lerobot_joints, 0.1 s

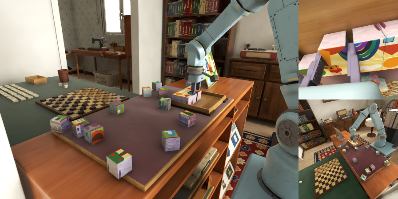R joints 46 22 27 114 -27 54 -27, 455 -182 52, 0 1 -100, -2 100 1, 39. Torso joints 347. Base. Camera 125 559 309, 58 -74 -34, -78 -62 0
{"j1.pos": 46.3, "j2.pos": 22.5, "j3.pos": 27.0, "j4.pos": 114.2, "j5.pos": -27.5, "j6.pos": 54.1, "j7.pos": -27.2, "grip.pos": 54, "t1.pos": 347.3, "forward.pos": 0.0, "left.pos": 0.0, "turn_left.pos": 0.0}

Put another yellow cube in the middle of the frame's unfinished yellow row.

{"j1.pos": 46.3, "j2.pos": 22.7, "j3.pos": 26.9, "j4.pos": 114.1, "j5.pos": -27.5, "j6.pos": 54.0, "j7.pos": -27.3, "grip.pos": 68, "t1.pos": 347.4, "forward.pos": 0.0, "left.pos": 0.0, "turn_left.pos": 0.0}
